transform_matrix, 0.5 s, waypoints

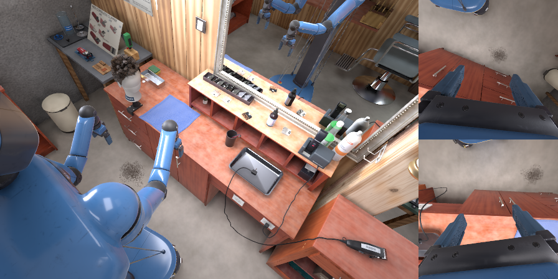R 566 -38 982, 0 0 -100, 0 100 0, 94. L 445 358 982, 0 0 -100, 0 100 0, 94. Base. Camera 28 -450 2095, 53 20 -83, 44 -89 7
right matrix: -1.000 0.000 0.001 0.566 0.000 1.000 -0.002 -0.038 -0.001 -0.002 -1.000 0.982; gripper: 0.094
left matrix: -1.000 0.000 0.001 0.445 0.000 1.000 -0.002 0.358 -0.001 -0.002 -1.000 0.982; gripper: 0.094
base: 0.000 0.000 0.000

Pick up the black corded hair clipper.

right matrix: -1.000 0.000 0.000 0.567 0.000 1.000 0.000 -0.040 0.000 0.000 -1.000 0.981
left matrix: -1.000 0.000 0.000 0.446 0.000 1.000 0.000 0.357 0.000 0.000 -1.000 0.981
base: 0.071 -0.132 -0.064
